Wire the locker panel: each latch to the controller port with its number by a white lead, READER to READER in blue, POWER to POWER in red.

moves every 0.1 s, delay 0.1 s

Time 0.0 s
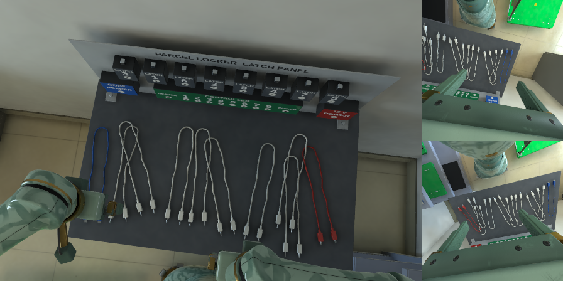C578 R516690230500600500401500512110e585650213 L438695257500600499401500512110e383659214

hold
B501501500
B504502500
R500500500 L500500500 B509503500
B514505500
B517507500
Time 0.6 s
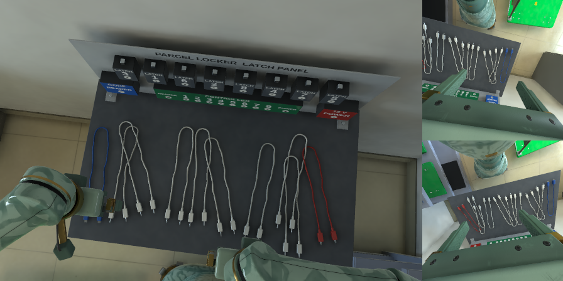C578 R515690233500600500401500512110e584650216 L437695261500600499401500512110e382659218

B520509500
B522510500
B524510500
B526511499
B526511499
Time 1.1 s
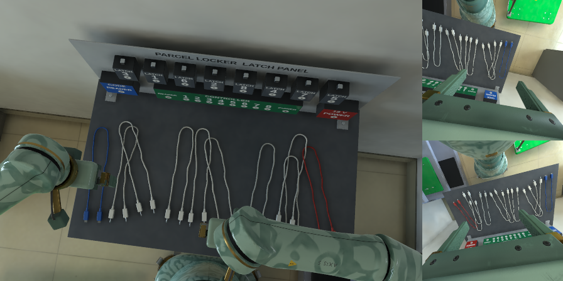C578 R511690246500600500401500512110e580650229 L434695274500600499401500512110e379659231

B525510500
B523510500
R500499498 B521509500
B519508500
L500499499 B516506500
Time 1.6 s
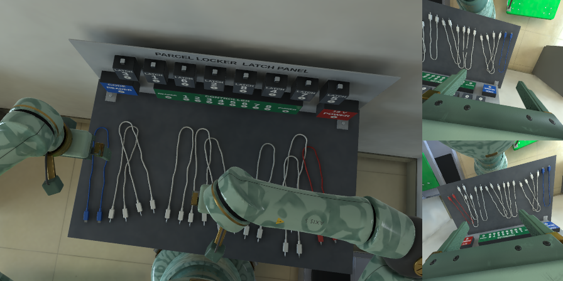C578 R507690260500600499401500512110e576650242 L430696288500600499401500512110e375659244

B511505500
B507503500
hold
hold
hold
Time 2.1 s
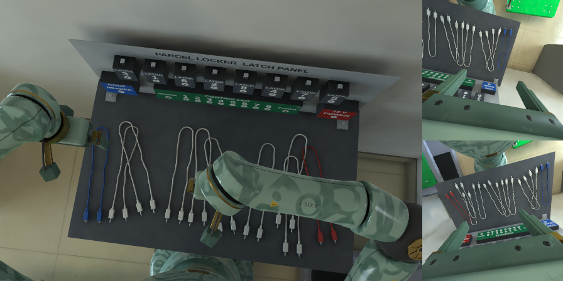C578 R507690263500600499401500513110e576650246 L429695290500600499401500512110e374659248

hold
R499500499499500501500
R497502497498499502500
R495503496497498504500e503503501
R493504494495498506500e503502500
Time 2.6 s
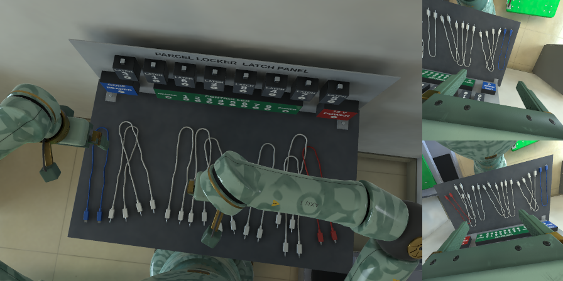C578 R505691261496600496401496511110e576651246 L429695290500600499401500512110e374659248

R492504492494498508500e505504500
R489505491493498510500e508508501
R487504489491498512500e507509502
R484503487489498514500e507509502
R482501485488499516500e509511502
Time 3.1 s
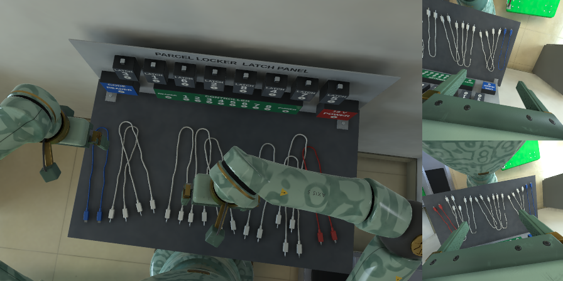C578 R499693257478596481403479509110e579655247 L429695290500600499401500512110e374659248

R479498484487500518500e510513502
R478494484485502520500e510514502
R476489486483505521500e511516502
R475483488481507523500e512516501
R476478492479510524500e513517500
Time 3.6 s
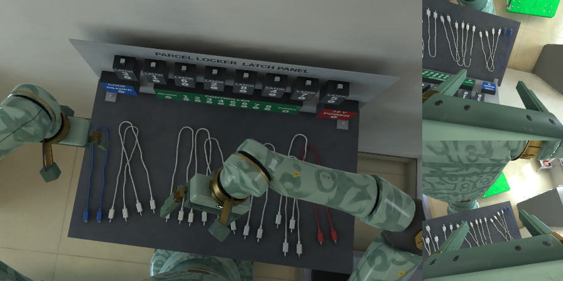C578 R486689249444572459417449525110e585662248 L429695290500600499401500512110e374659248

R477473498477513524500e514520500
R479470507475516524500e515521499
R482468517473520524500e513519498
R487468528471523522500e515522498
R493473538469526520500e514523497
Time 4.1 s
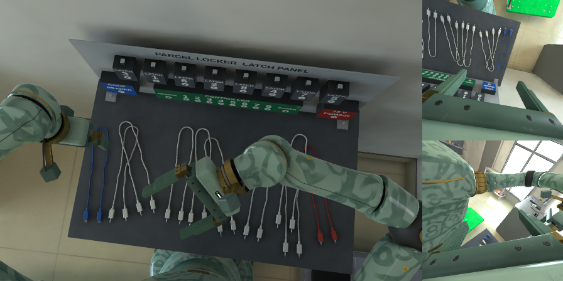C578 R476673255409520463458445572110e592672247 L429695290500600499401500512110e374659248

R500480549467529517500e514521495
R508492559464530514500e514521494
R515506564462531511500e514522493
R522524566461532507500e514523492
R529541562459531503500
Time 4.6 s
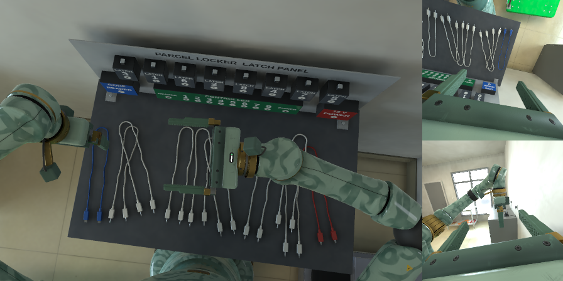C578 R481672287402489517517502598110e599683243 L429695290500600499401500512110e374659248

R535558555457530499500
R539572542457528495500e514520488
R542584526456526492500e512521488
R544593509456524488500e511519488
R548594492456521485500e512516486
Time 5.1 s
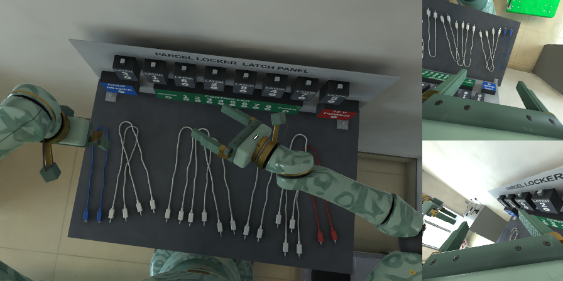C578 R505718306428538557566564540110e606694237 L429695290500600499401500512110e374659248

R551591476458517483500e512514485
R553584463461513481500e512512484
R554573455465508479500e511510484
R555560451468504479500e510507484
R556548450471500480500e510506483
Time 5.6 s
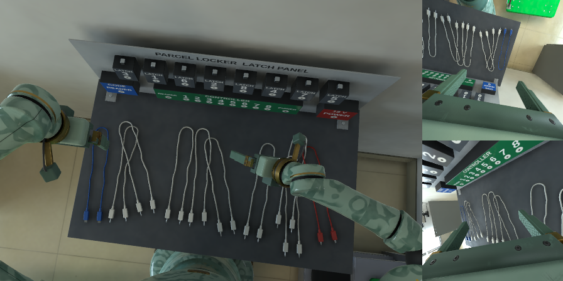C578 R531755287456585529587548490110e613701227 L429695290500600499401500512110e374659248

R556537450474497481500e510505483
R555528452476495482500e509504484
R552521454478493484500e508503485
R547514457480491487500e507501486
R544509459481491489500e507502485
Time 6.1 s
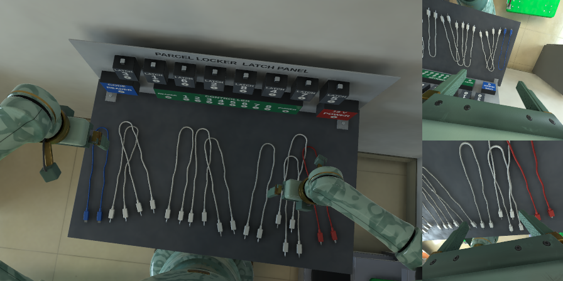C578 R559770261484598485598514486110e618703218 L429695290500600499401500512110e374659248

R539504463483491491500e506502486
R535501467485491494500e505500488
R531500471486491495500e504499490
R527498475488492496500e503500491
R522497479490493497500e503500492
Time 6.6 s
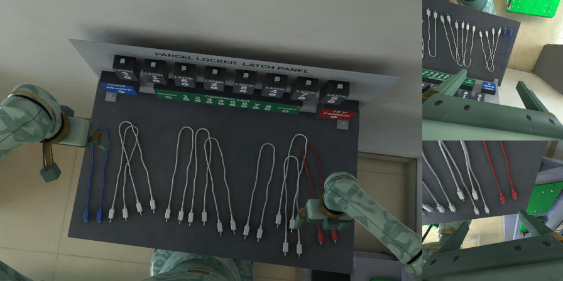C578 R577771243499591458600501500110e621703210 L429695290500600499401500512110e374659248

R519498483491494498500
R515498486493495499500
R511498490495497499500
R507498493496498499500
R503499496
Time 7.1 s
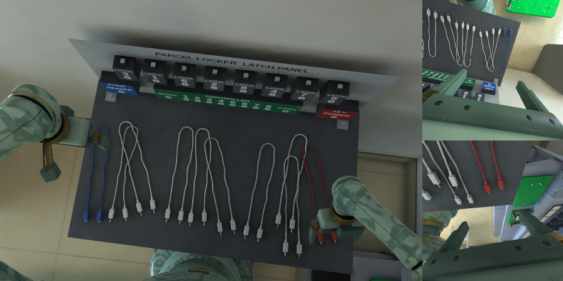C578 R584770236504585447600500508110e622702208 L429695290500600499401500512110e374659248

hold
R500500499500499500500
R500499500
hold
R500500500500500500460 L501502500501501500460
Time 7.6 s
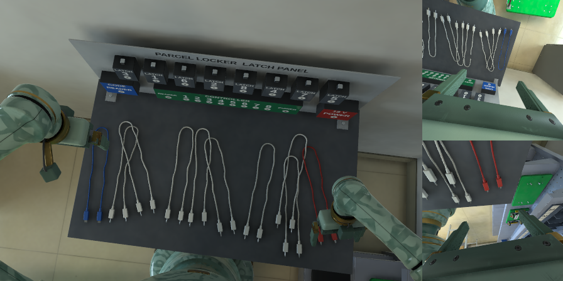C578 R585770236505585447600500509110e622702208 L429695290500600499401500512110e374659248

R500502500500500500460 L506510500503502499460
R500503499500501500460 L512520500506505499460
R500505499500501500460 L522533500510509499460
R500506500500500500466 L531543499513513497460
R500506500 L540548497514517496486
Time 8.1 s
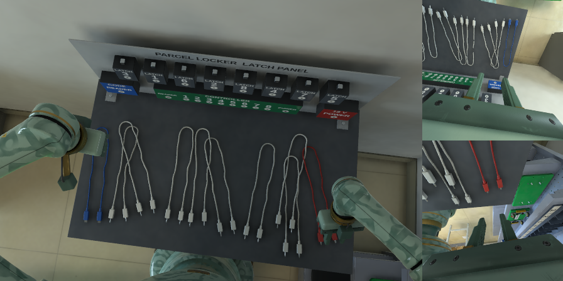C578 R585772236504585447600500508025e622703208 L439709290503599513403500525028e373667251

R500506500 L547548496514520495500
R500507500 L552545493512522494500
R500507500 L555542489510524494500
R500507500 L557538486508527494500
R500506499 L557535483506529495500
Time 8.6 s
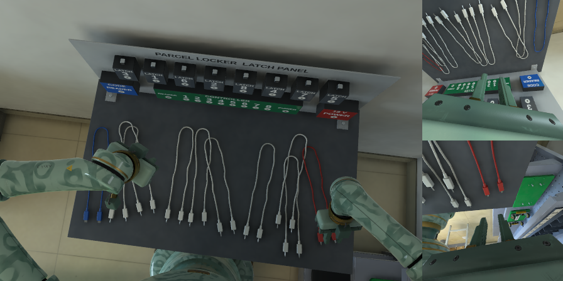C578 R585776236505585447600500509025e621705209 L466733285522594527423500563025e382683263

R500506499 L556532479505531495500
R500507500 L554529475503534496500
R500507500 L550526473501536498500
R500506500 L545524473500538499500
R500506500 L538522474500539500500
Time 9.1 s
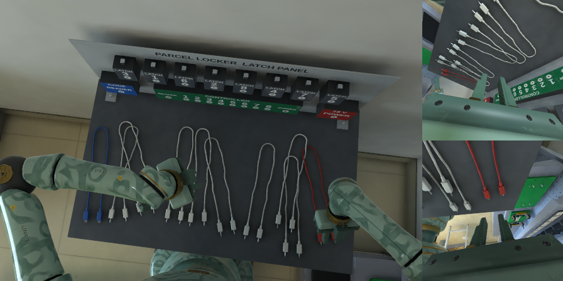C578 R585780236505585447600500508025e621707209 L494749272540591510476500597025e400698273

R500506499 L530521475500539501500
R500507499 L524521475500539501500
R500507500 L520521476500539500500
R499506500 L515523477499540499500
R499506499 L511525477499539498500
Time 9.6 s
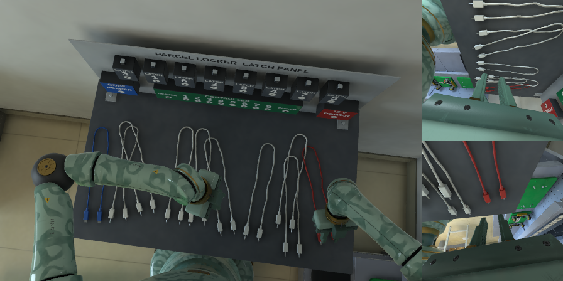C578 R585784236504585447600500508025e620709210 L507761259536591480548501588025e414710275

R500506499 L506528476498538497500
R500507500 L502532476496538496500e519531491
R500507500 L498536477495537496500e518532489
R500506500 L495538480495534497500
R500506499 L494537485496527498500
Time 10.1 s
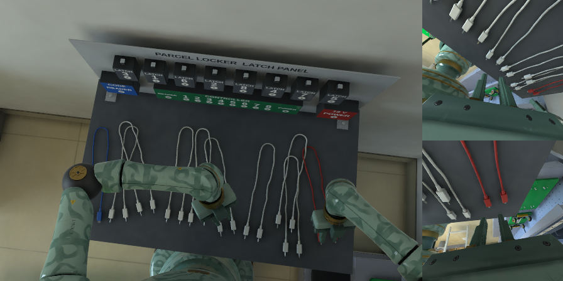C578 R585788236505585447600500508025e619711210 L507779246518586453593501537025e425725271

R500506499 L494532491497520499500
R499505500 L496523496499512499500
L498513499500506500500
R500501500 L499506500
L500502500
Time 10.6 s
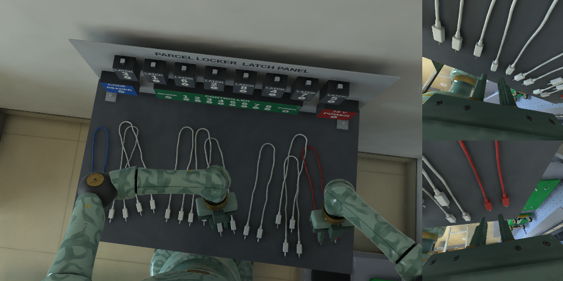C578 R585790236504585447600500508025e619712211 L506790244508585447599500516025e430731268

hold
hold
R498504501 L500505498500501500500
R497510503 L501511497
R497515503 L501516498500501500500
R497517503 L500518499
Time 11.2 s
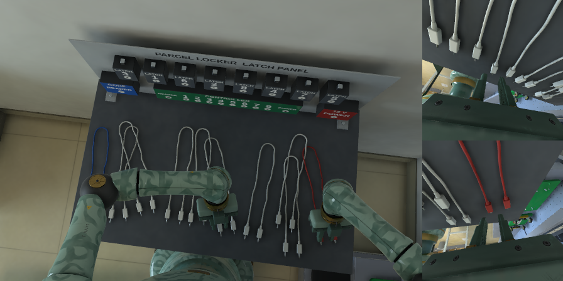C578 R584793237504585447600500508025e617714212 L506793243508585447599500515025e431733266

R498516502 L500516498
R499513501 L500512499
R500507500 L500507499
R500503500 L500503500
hold
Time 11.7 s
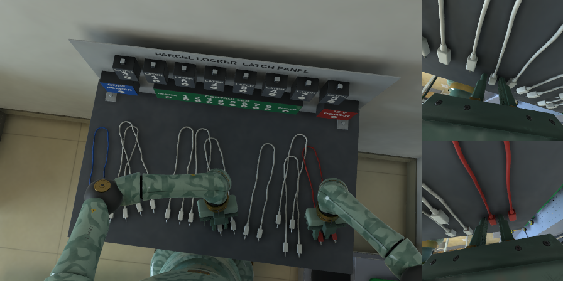C578 R583800238504585447600500508025e616717214 L506800243507585447599500515025e432736264

hold
R500501500501501500475 L500501500500500500475
hold
hold
hold
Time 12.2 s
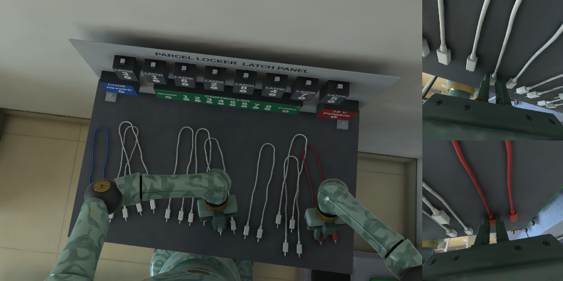C578 R583800238504585447600501508013e616717213 L506800243508585447599500515013e432736264

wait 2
R498492500500502500500 L502493500500498500500
R494482499500507500500 L505484500500495500500
R482475499500518500500 L514476503500486500500
R471473499500528500500 L522473506500476499500
R466476504500535500500 L527475511501470499500
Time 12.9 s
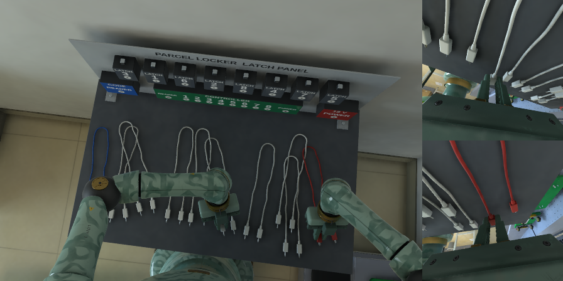C578 R576790238491585449598500483013e618713211 L512791245519585450594500535013e430733266

R465481509500538500500 L528479515500468500500
R466484514500539500500 L527483519500466500500
R468487519500539500500 L524486522500466499500
R472489524500540501500 L520488526500466499500
R476490529500540501500 L517489529501466499500
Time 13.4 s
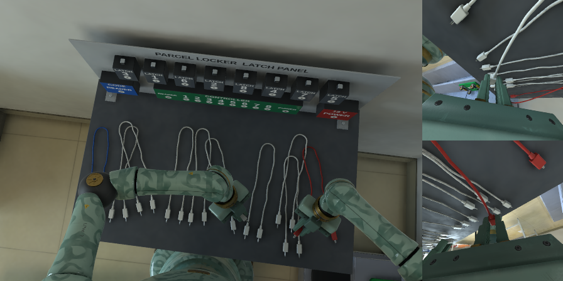C578 R560782245462585464568500426013e620710208 L525783254542585468560500580013e429730268

R482491533501540500500 L514490531501466500500
R487492535501540500500 L510491533500466500500
R493492537501539500500 L505492534500466499500
R499493539501540500500 L500492535501465499500
R505494539501540500500 L495493535501465500500
